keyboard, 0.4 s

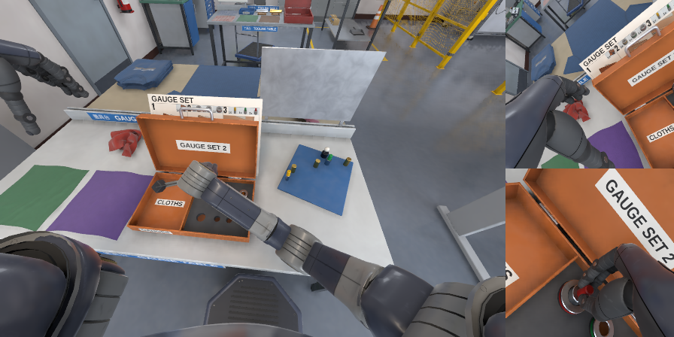R -168 538 340, 0 100 3, -24 -3 97, 6, tips 15 35 124, 24 56 126, 6 56 125, -10 43 56, -22 42 51. L -366 192 294, 0 100 0, -9 0 -100, 96, tips 15 12 123, 21 -106 124, 4 -106 125, -13 -107 122, -28 -104 102. Base. Head 5 52. Camera 606, 0 79 61, 100 0 0

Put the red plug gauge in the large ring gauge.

R> f5 s1 x6
